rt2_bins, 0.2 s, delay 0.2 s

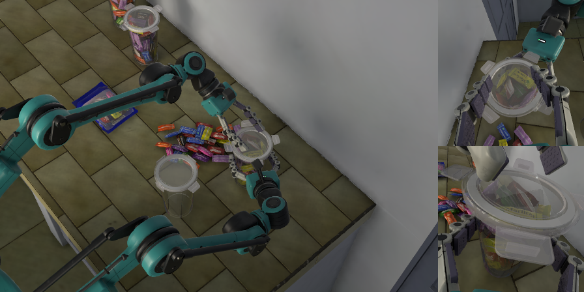R 817 -17 119, 44 83 -35, 88 -47 0, 96. L 814 -13 216, 20 -76 -61, -97 -26 1, 70. Camera 110 -668 1549, 38 42 -82, 76 -65 2

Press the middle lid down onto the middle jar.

0 128 128 128 128 128 128 66 128 128 125 128 128 128 102
